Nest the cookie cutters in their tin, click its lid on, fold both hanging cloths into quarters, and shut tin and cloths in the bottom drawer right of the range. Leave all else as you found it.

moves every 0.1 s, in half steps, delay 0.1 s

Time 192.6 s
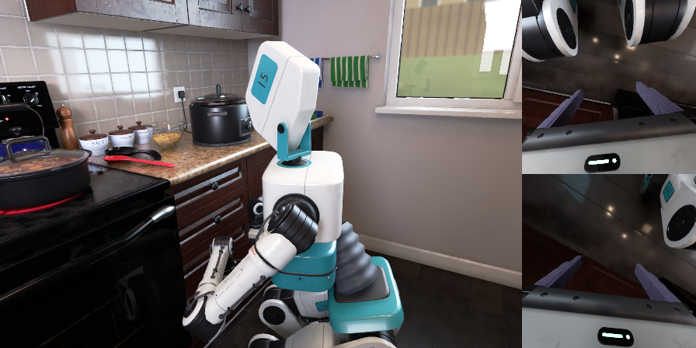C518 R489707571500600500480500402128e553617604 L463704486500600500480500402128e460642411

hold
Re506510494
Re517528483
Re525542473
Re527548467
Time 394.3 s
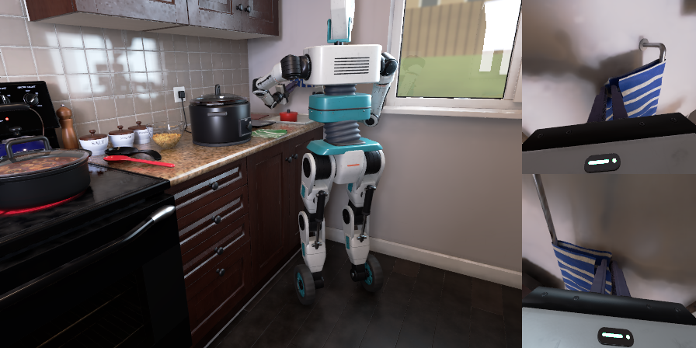C518 R594525794517462591522592534012e650568704 L557524817566460564478409466012e497522706

R500500500500500500488 L500500500500500500494
L500500500500500500494
L500500500500500500495
hold
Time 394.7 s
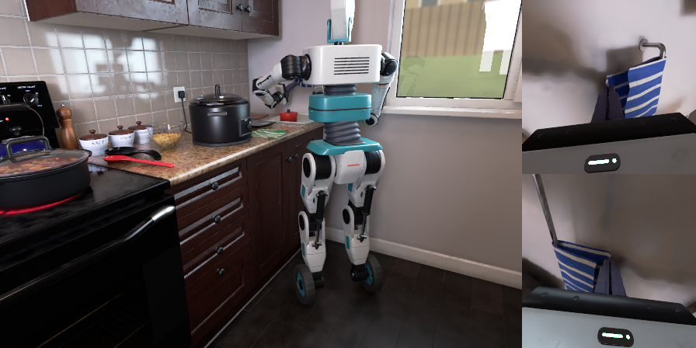C518 R594525794517462591522592534002e650568704 L557524817566460564479409466003e497522706

hold
hold
hold
hold
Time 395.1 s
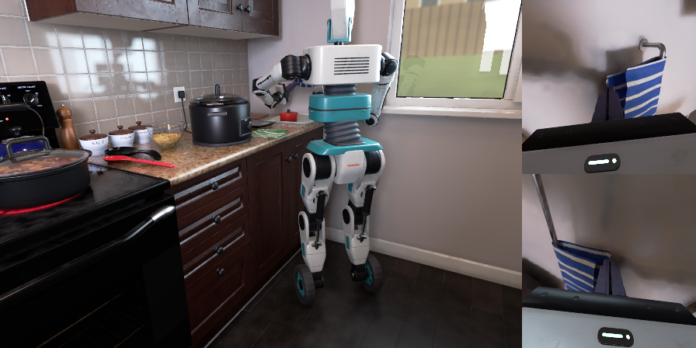C518 R594525794517462591522592534002e650568704 L557524817566460564479409466002e497522706

hold
hold
hold
hold
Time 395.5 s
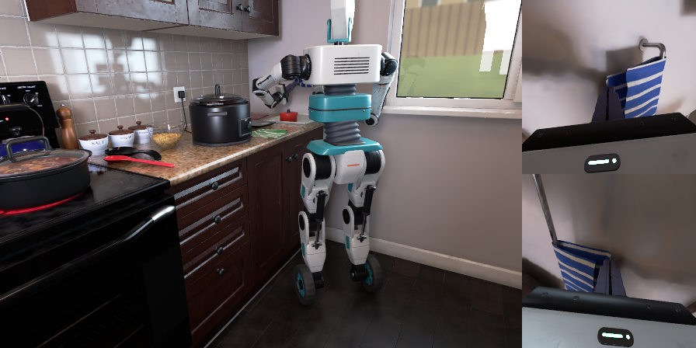C518 R594525794517462591522592534002e650568704 L557524817566460564479409466002e497522706

hold
hold
hold
R500502500496500500500 L498502500498500502500
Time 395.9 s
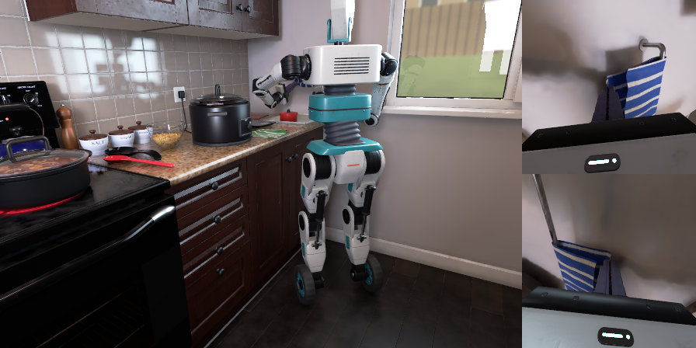C518 R594525794517462591522592534002e650568704 L557524817566460564479409466002e497522706

R498504498494498502500 L496506498494500504500
R494508496490496506500 L496508496492502506500
R494510496488496508500 L494510496490502508500
R494514494486498507500 L492516496488500512500
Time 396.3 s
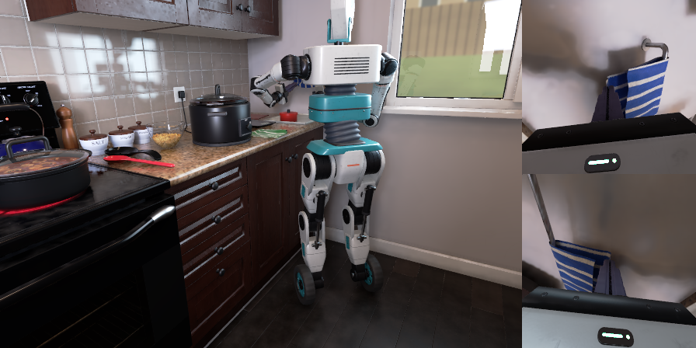C518 R593526793516468593518594529002e650569703 L556525816567466566481406470002e495521705

R490518492484498507500 L490520492486500511500
R488518488484496509500 L488520488484498509500
R488520488484496509500 L487522485484498511500
R487522485484496509500 L487522485486500511500
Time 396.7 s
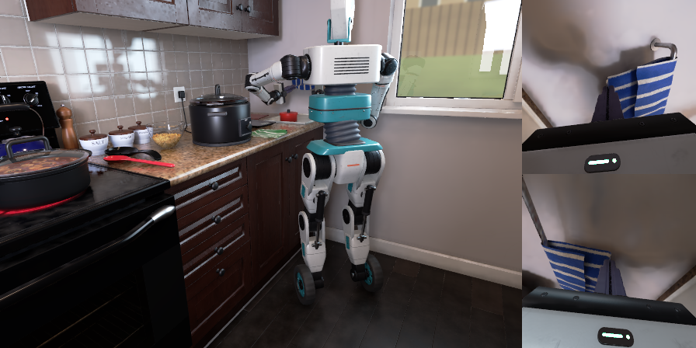C518 R591530791515480597512598518002e647570700 L554530814568479570489402481002e488516701

R487524483484496507500e488504488 L485524485484500509500
R485524481484496507500 L485526481484498509500
R483526477484496509500 L483526479484496511500
R483526475484496509500 L481528477484496509500
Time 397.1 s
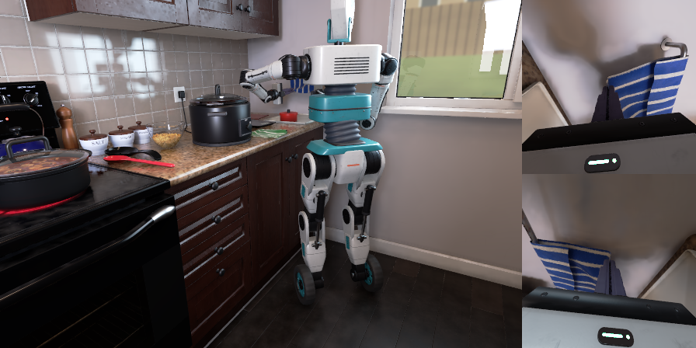C518 R587536786512495599504600504002e643572696 L550536810568495573498400494002e480511696

R483526475484496507500 L481530473484498509500
R483528473484496507500 L483528473484498509500e477474479
R485528471484496509500 L485526471482496509500e479472481
R497522476486496507500 L493522472480496507500e483468483
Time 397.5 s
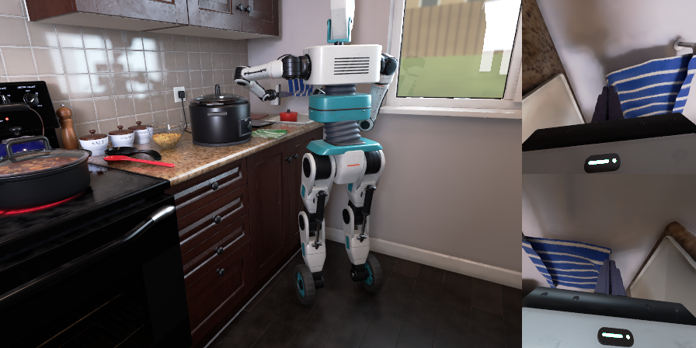C518 R584542780509508599498600492002e639573690 L546542804566509575505400507002e474506690

R509516484488494506500 L503518476478496507500
R520512493490494504500 L511512480478496505500
R524506497492494502500 L517506485480496505500
R528498501494492502500 L521500487482496505500
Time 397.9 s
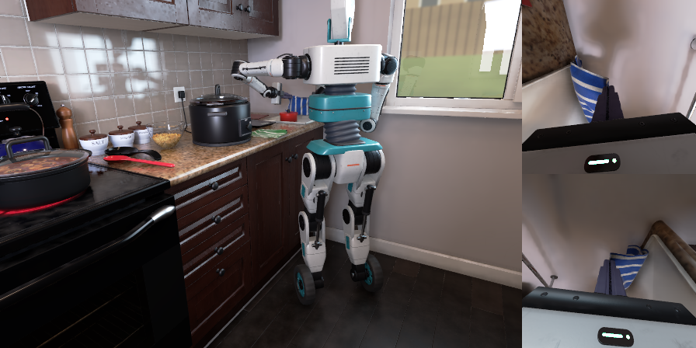C518 R587545778504516599495599484002e643574688 L547545799563523574509403523002e472499689

R532496503494492502500 L523498487482494503500
R534494505496494500500 L524494489482492503500
R534492507498492498500 L524490489480492505500
R534490507498492500500 L525488485482492507500
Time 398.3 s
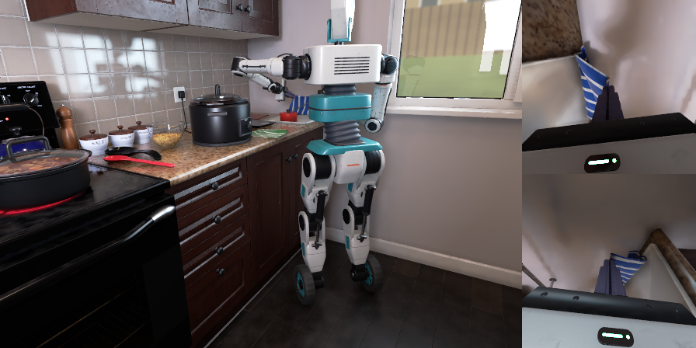C518 R594543779498519598496598480002e652574688 L552543797558536573510408537002e473493689

R532488507496492500500 L521488483484490507500
R524486505496492498500 L515486483484488505500
R520484505498492500500 L513486480486486505500
R516484505498492500500 L511482478488486508500
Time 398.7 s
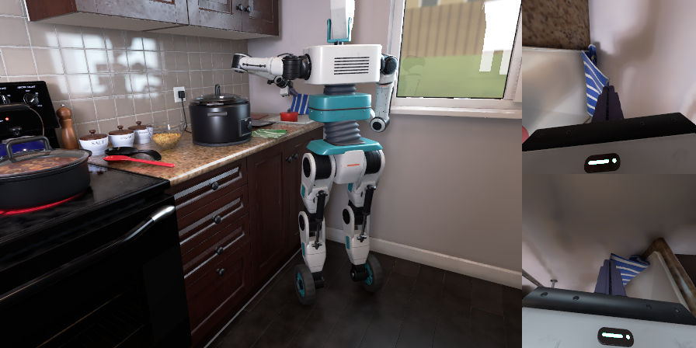C518 R600540780491522597498598478002e659573690 L556541793549548573511414549002e474492690

R512482502496492500500 L505480478490484508500
R506482502496492500500 L501478478492484508500
R502478500498492498500 L497478478494482508500
R498476500498492498500 L493474476496480510500
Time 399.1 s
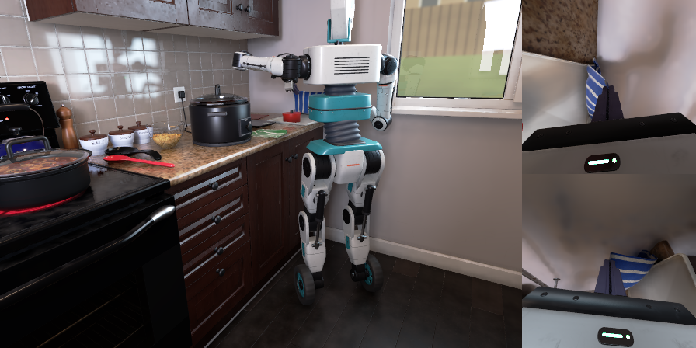C518 R602537781486524596500597476002e661572692 L556537789538555575509418556002e474489690

R494474502496490500500 L489472476498480510500
R490472500496490500500 L485472475500480508500
R486470499498492500500 L483468475502478508500
R482468499498492500500 L481464473504478508500
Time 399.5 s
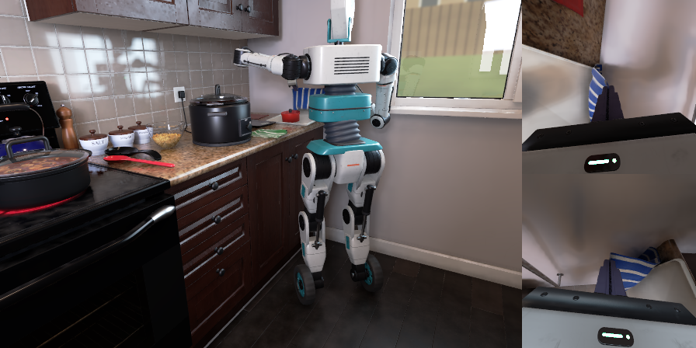C518 R600530781478526594502596474002e659570699 L553530783520557580505418558002e476484691

R480464497496492498500 L479462473504478508500
R478460497496490498500 L477460473506476506500
R476458497496490500500 L475458471510476506500
R472456495496492500500 L473454469512476506500
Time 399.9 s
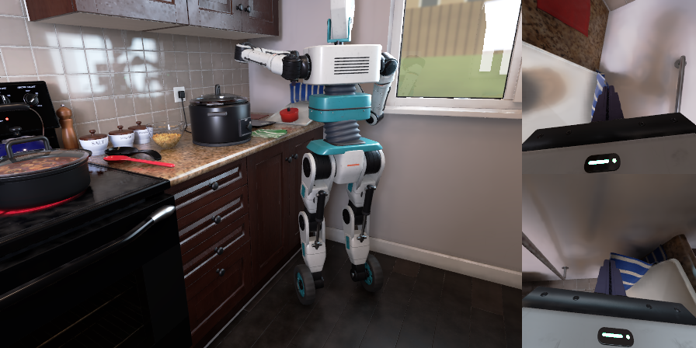C518 R596523781473529592505596472002e654567706 L549523778505554584500416554002e477480691

R470452495498492500500 L471452469514476507500
R468448493498492500500 L469450467516476505500
R468448491496492500500 L471448467518476505500
R470450491496492498500 L473448467518480505500
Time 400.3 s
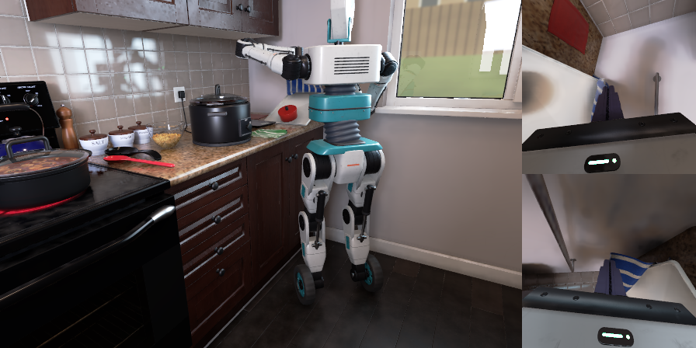C518 R588510779467531589507595469002e642558719 L541510770485543589494410542002e479474690

R474456491498492498500 L477454471516482503500
R480466491498494500500 L483466477514486503500
R488476494 L489476484510490502500
R494486496 L494488490
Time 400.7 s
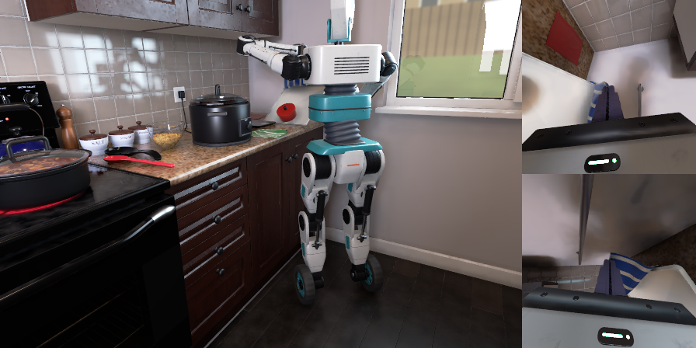C518 R584503777463532587509595469002e636551724 L538503765476533591492406532002e480471690

hold
R500500500
L500498500
hold
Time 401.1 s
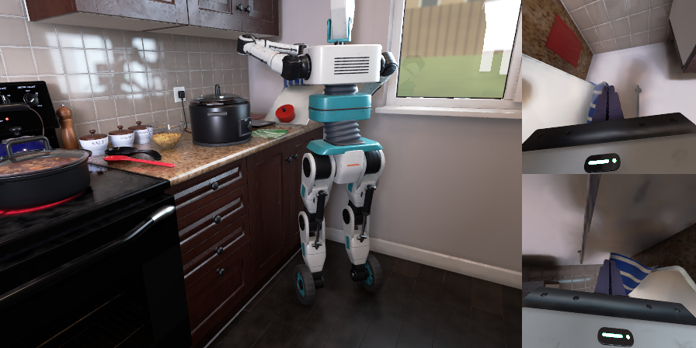C518 R583502777463532587509595469002e634550725 L537502764475533591491406532002e481470690

hold
hold
hold
hold
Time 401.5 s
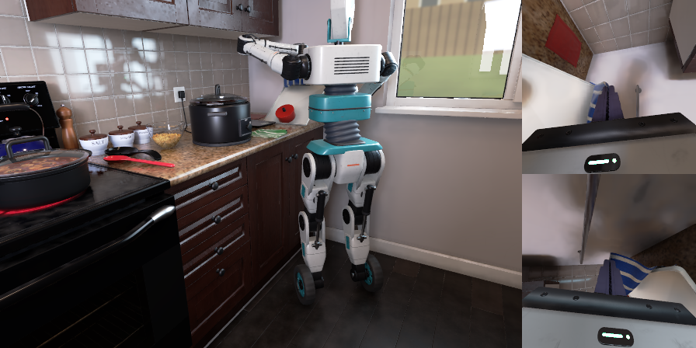C518 R583502777463532587509595469002e634550725 L537502765475533591491406532002e481470690

hold
hold
hold
hold
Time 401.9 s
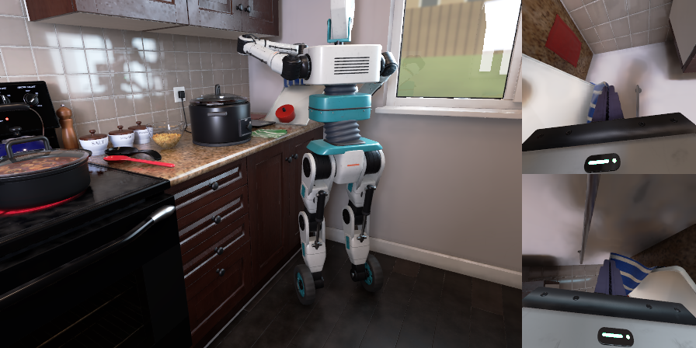C518 R583502777463532587509595469002e634550725 L537502765475533591491406532002e481470690

hold
hold
hold
hold
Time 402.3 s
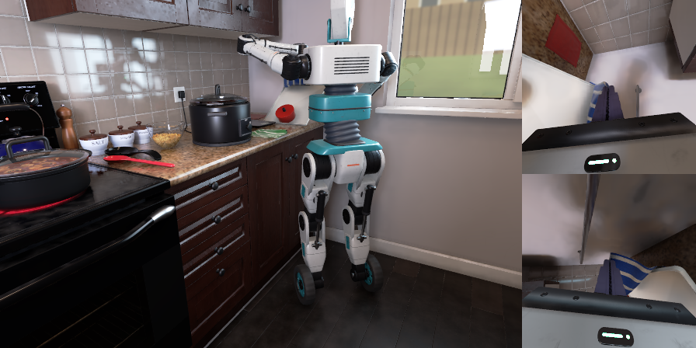C518 R583502777463532587509595469002e634550725 L537502765475533591491406532002e481470690

R504506502 L502506502498500500500e502496500
R508514504 L504512506496502500500e502498500
R512520504502502500500 L508516510494506500500
R514522505502504500500 L510520512492508498500
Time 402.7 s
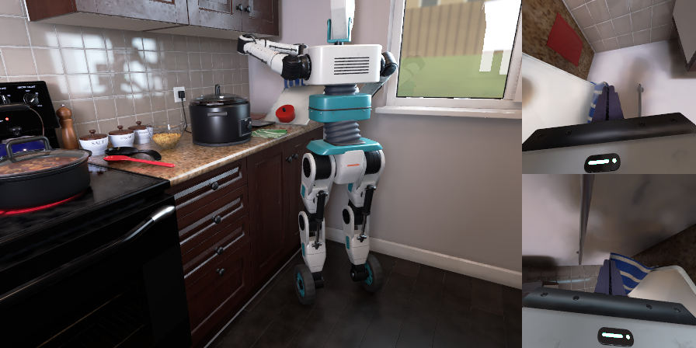C518 R584504778463532587509595469002e636551724 L538504766476535591492406534002e481470690

R514524505502504500500 L511524514492508498500
R516528505500504500500 L513526517490510500500
R520532507500506500500 L517530519488512500500
R522534505502506500500 L519534521488514498500
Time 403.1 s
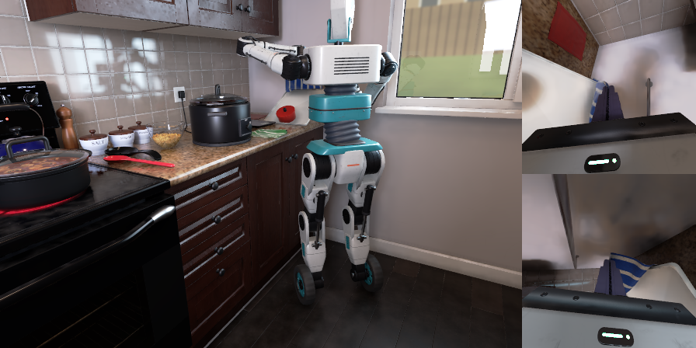C518 R588510779466531589508595469002e641556720 L541510770483542589494409541002e480473691

R522536505502506500500 L519536521488516496500
R522534505502506500500 L519534519488516496500
R522532503502506500500 L519532519490516496500
R520532503502506500500 L519530519490516498500
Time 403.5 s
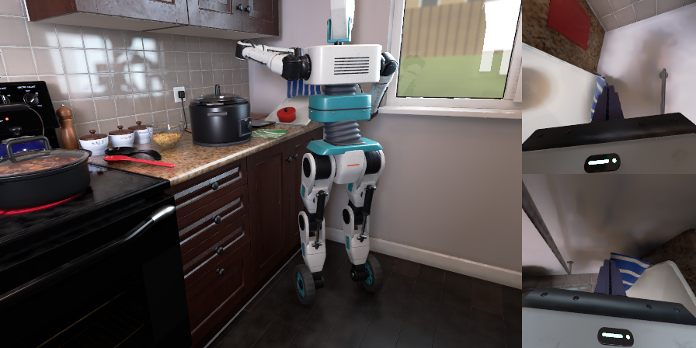C518 R593519780470529591506596471002e650563712 L546518775496551586497414551002e478478691

R518530503502506500500 L519530517492516498500e494508498
R518528501502506500500 L517528517494516496500
R516528501502506500500 L517526517494516494500
R516526501502506500500e515516469 L515524517494516494500
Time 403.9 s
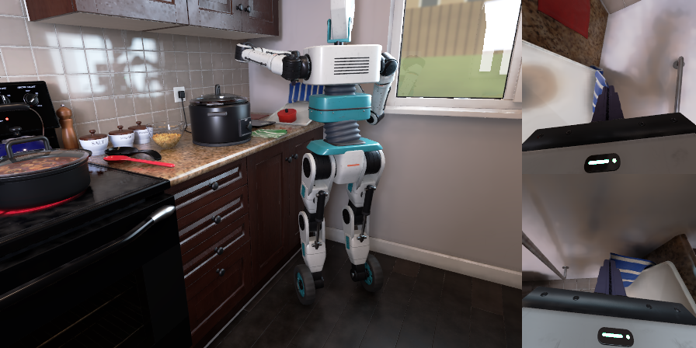C518 R597525781475528593504596473002e656567706 L550525779508556583501417556002e477481691

R516526501502506500500e513514468 L515524515494516496500
R514524501502506502500 L515522515496516496500
R512520500502506502500 L513518515498514496500
R508516498500506500500 L512516510498512496500
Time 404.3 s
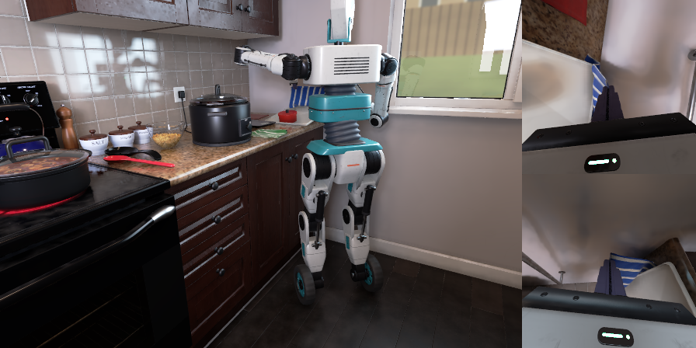C518 R600530781478526594502597474002e660570699 L553530783519558579505419558002e476484691

R506514498500504500500 L510514510498512496500
R506516498502504500500 L510512510500512494500
R506514500502504500500 L508512510500510494500
R504512500502504500500 L506512510502510496500
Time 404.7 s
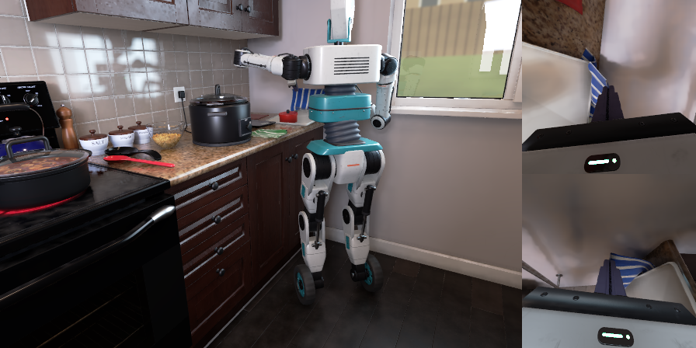C518 R601533781481525595502597475002e661571697 L555533785526558577507419558002e476486691

R504512498500504500500 L506510510502512496500
R504512498500504500500 L506510508502510496500
R502512498502506500500 L504510508502510496500
R500512498 L504510510502510496500
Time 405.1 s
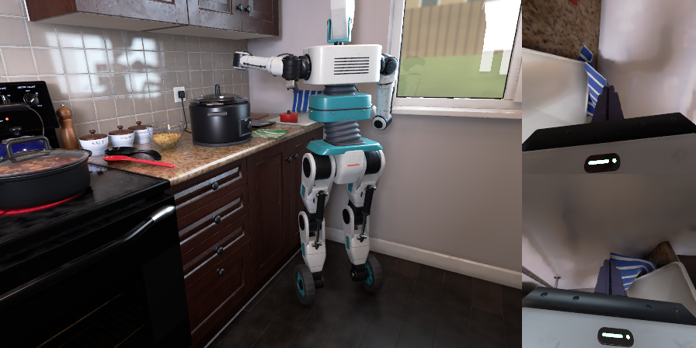C518 R602536781484524596501597475002e661572694 L556536788534556576509418557002e475489690

R498510498502504502500 L504508510504510496500
R500510500502504502500 L504510510504510496500
R498510500502504500500 L500510510504508494500
R496508498500504500500 L498510510504508494500
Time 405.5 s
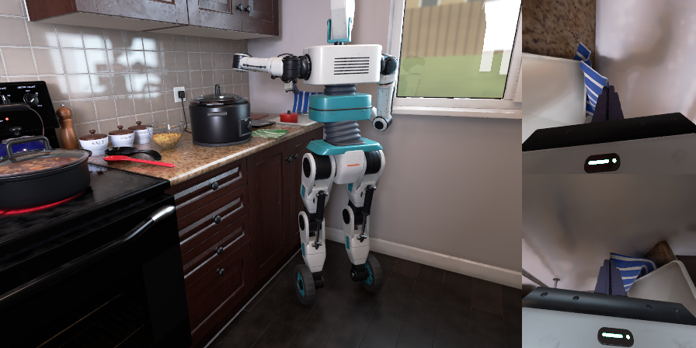C518 R602539781487523597499597477002e661573691 L557538790541552574510416554002e474491690

R494508498500506500500 L498510510504508496500
R494508498502506500500 L498510510504508496500
R492508498 L496508510506508496500
R492506498502502502500 L496506508506506496500
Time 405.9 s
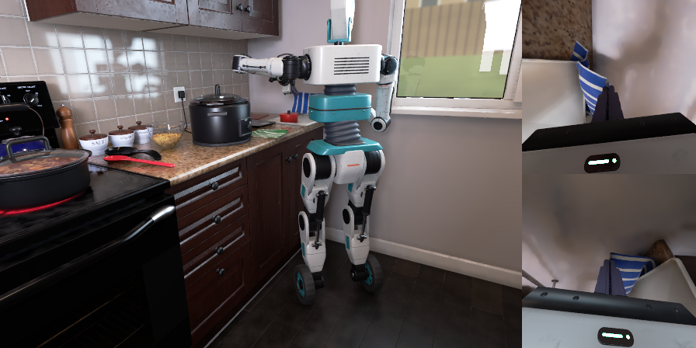C518 R600541780491522597498598478002e658574690 L556541793549547573510413549002e473493689

R496504500 L498504504504504498500
R498502500500502500500
L500500500
hold
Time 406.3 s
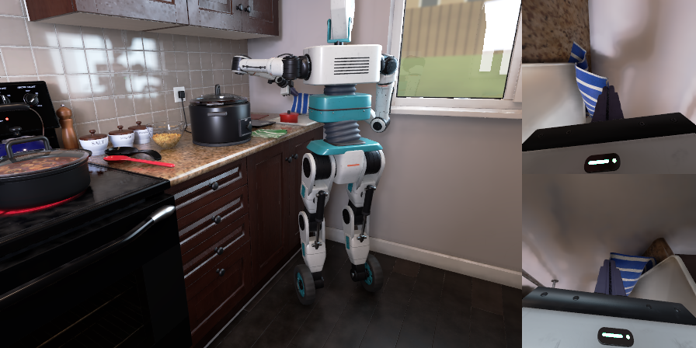C518 R599541780492521597497598479002e658574689 L556541793550546573510412547002e473494689

hold
hold
R498502504 L500500506502498502500
R494502508 L496502512504496502500
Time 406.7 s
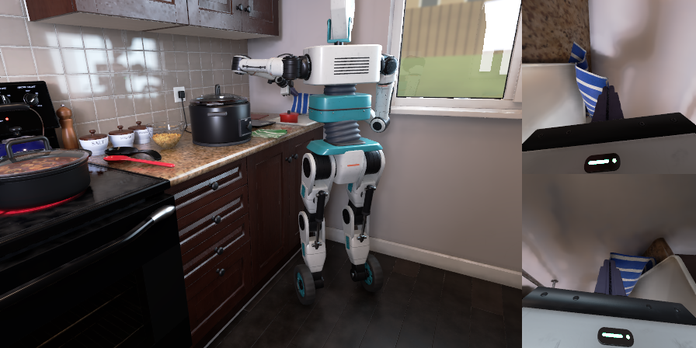C518 R599541780492521597498598478002e657574689 L556541794550545574511412547002e473494689

R489504514 L493506520504494502500
R485504515498500498500 L491506524506494502500
R485504517 L491504528508492502500
R483504517 L489506530508490502500
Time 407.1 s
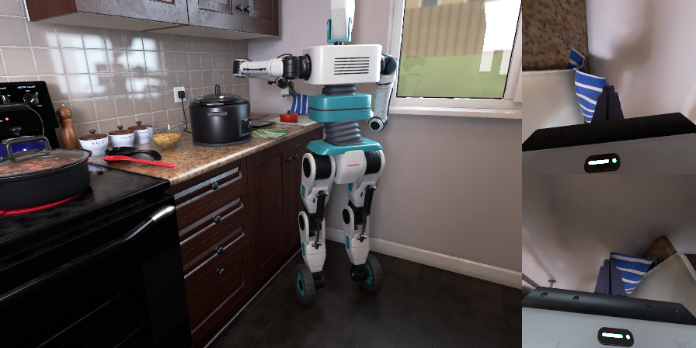C518 R597542783493522597498597478002e655574691 L554542798546543577510411544002e474498691

R483506519500500500500 L489506530508490502500
R483506519500502498500 L491506530508492504500
R483506519498502498500 L489506530510492504500
R483504519 L491504530510492502500
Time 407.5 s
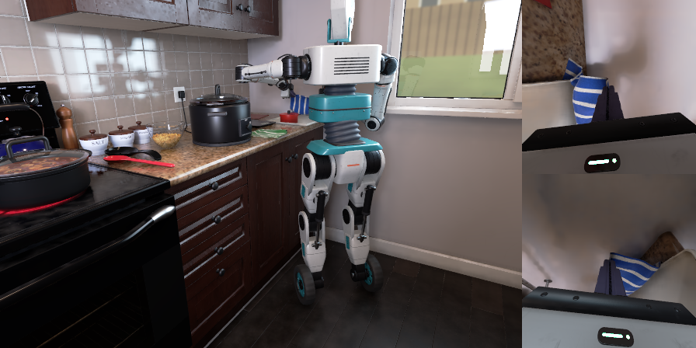C518 R593544788494523597499597477002e650572694 L552544806539539583509408539002e477507693

R485506517 L489506530508490502500
R485506517500500498500 L489506530508490502500
R483504519 L491506530508492504500
R481504519498500498500 L489504530508492504500
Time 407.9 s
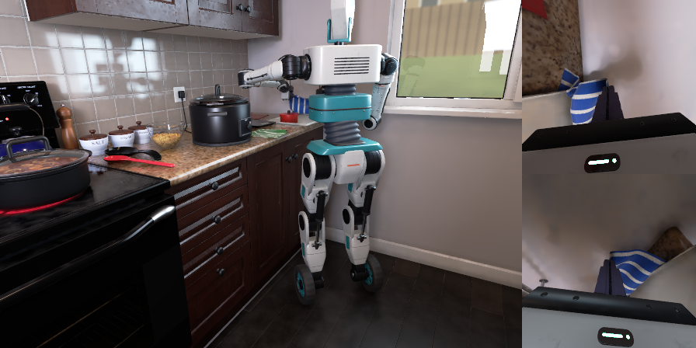C518 R589545792495523597500597477002e647571697 L549545812532535588509406534002e480513695

R483504519 L491502528508492502500
R483504519 L489504526506490502500
R483502517500498500500 L489500522504488500500
R483500517 L487498520502488500500
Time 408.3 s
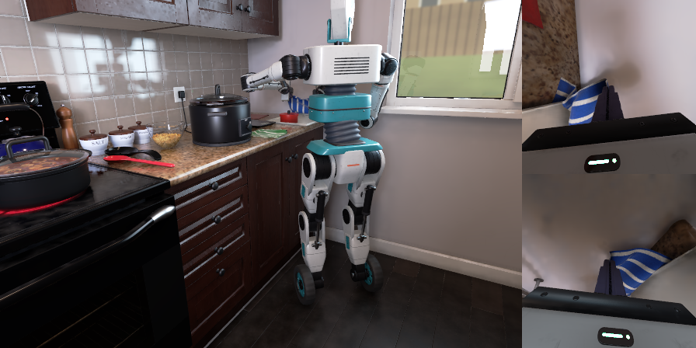C518 R585545797495524597501597476002e644570700 L547545818525531591508405530002e484518698

R481498519500496500500 L487498520502488500500
R481496519500496500500 L487498520502488500500
R481496517500496500500 L487498520500488500500
R481496517500496500500 L487496518500488500500
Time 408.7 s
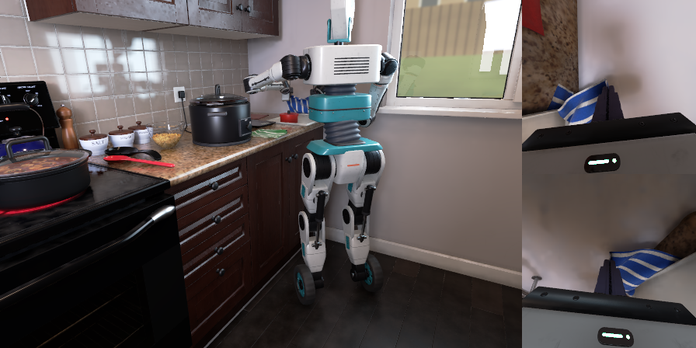C518 R581545801492524597502597476002e641568703 L545545823517531593505405531002e487519700

R483492515 L485496517500488500500
R485490513498498500500 L487496518500488500500
R487486514500498500500 L487490518502488502500
R490484512500498500500 L489484516502490502500
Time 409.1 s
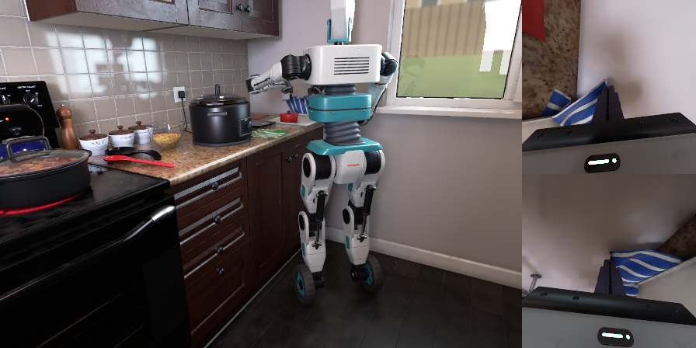C518 R578543804491524597502597476002e639566706 L542544826509531595503405531002e491520702

R490480508 L489476516500492500500
R492476508 L489474514
R496478508 L492474510502496500500e502476508
R496482506 L492474508e502478508
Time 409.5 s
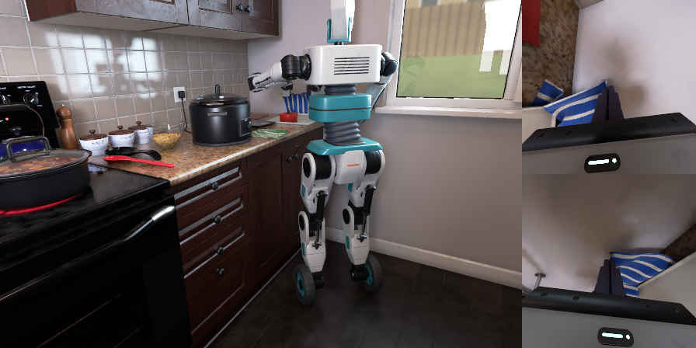C518 R576538806490524597502597476002e636564708 L540540829505532595501405532002e492517704

R496488504 L496478508e502488504
R498492504 L496484506500498500500e502494502
R498494502
hold
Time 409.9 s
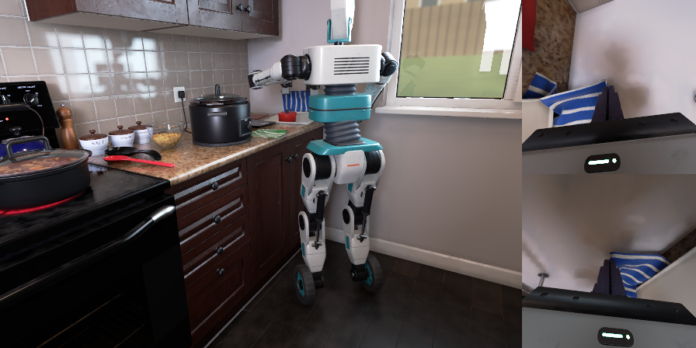C518 R576536807490524596502597476002e635563710 L539536830503532595501405532002e493514705

hold
hold
hold
hold
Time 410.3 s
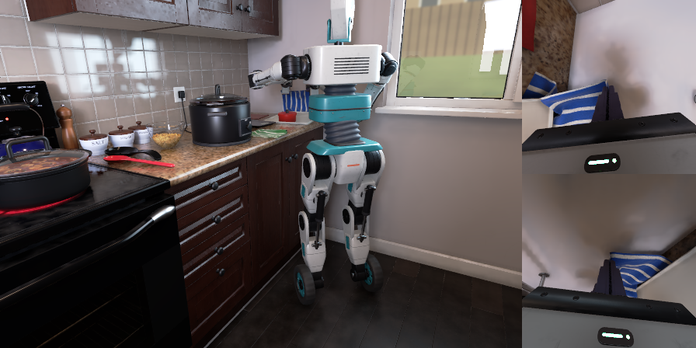C518 R575536807490524597502597476002e635563710 L539536830503531595501405531002e493514705

hold
hold
hold
hold
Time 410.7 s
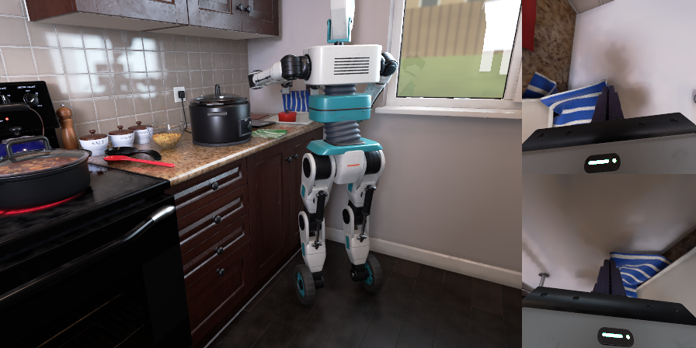C518 R575536807490524597502597476002e635563710 L539536830503531595501405531002e493514705

hold
hold
hold
hold
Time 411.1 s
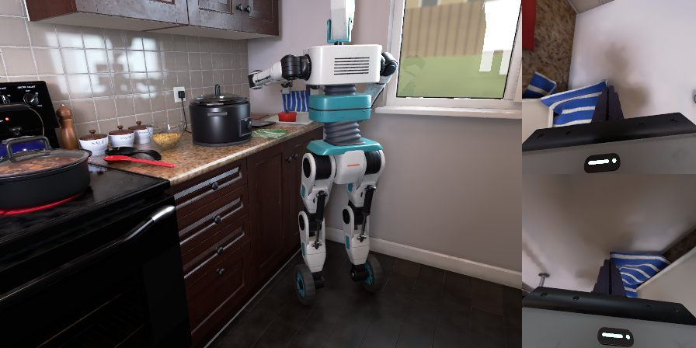C518 R575536807490524597502597476002e635563710 L539536830503531595501405531002e493514705

hold
hold
hold
hold
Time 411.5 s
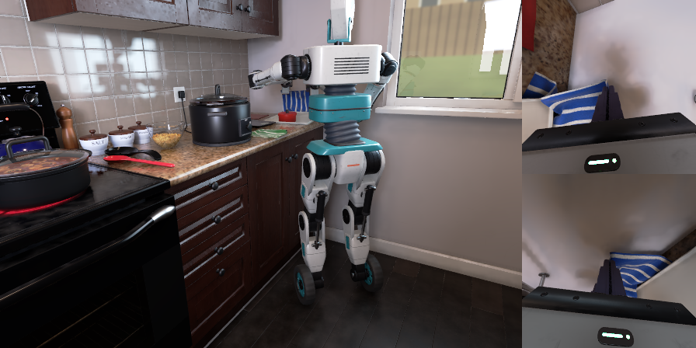C518 R575536807490524597502597476002e635563710 L539536830503531595501405531002e493514705

hold
hold
hold
hold
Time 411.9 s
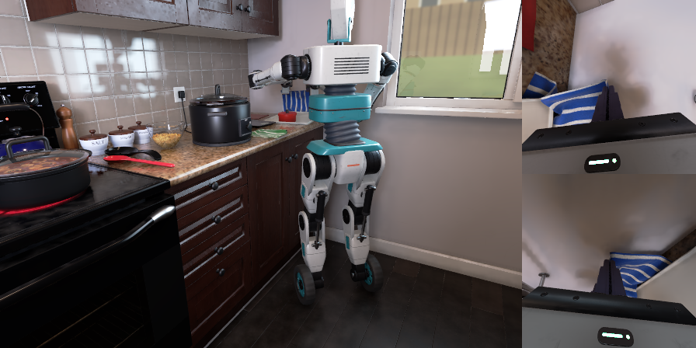C518 R575536807490524597502597476002e635563710 L539536830503531595501405531002e493514705

hold
hold
hold
hold
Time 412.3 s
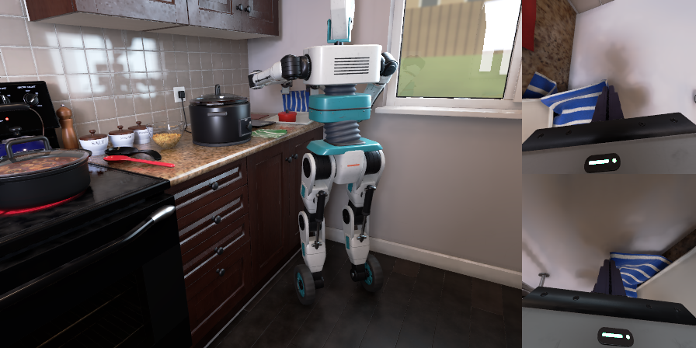C518 R575536807490524597502597476002e635563710 L539536830503531595501405531002e493514705

hold
hold
hold
hold
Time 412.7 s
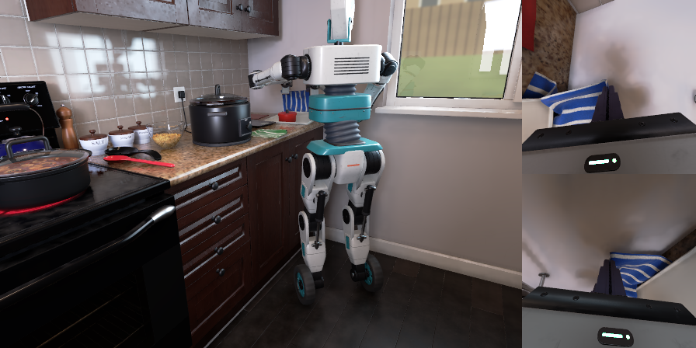C518 R575536807490524597502597476002e635563710 L539536830503531595501405531002e493514705

hold
hold
hold
hold
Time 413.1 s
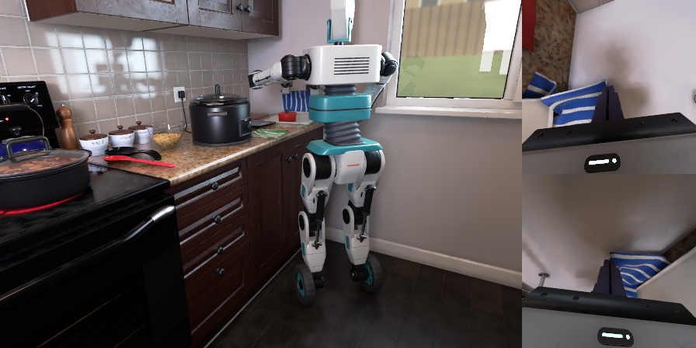C518 R575536807490524597502597476002e635563710 L539536830503531595501405531002e493514705

hold
hold
hold
hold
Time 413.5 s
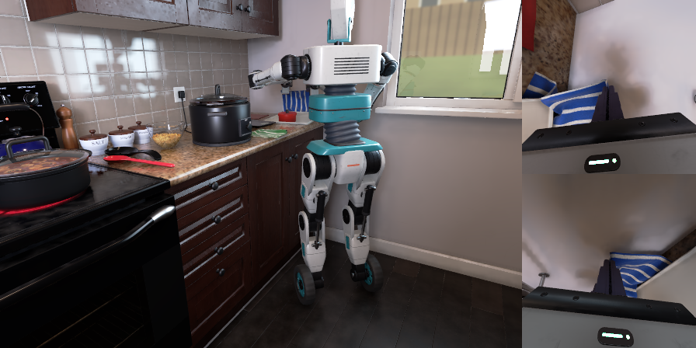C518 R575536807490524597502597476002e635563710 L539536830503531595501405531002e493514705

hold
hold
hold
hold
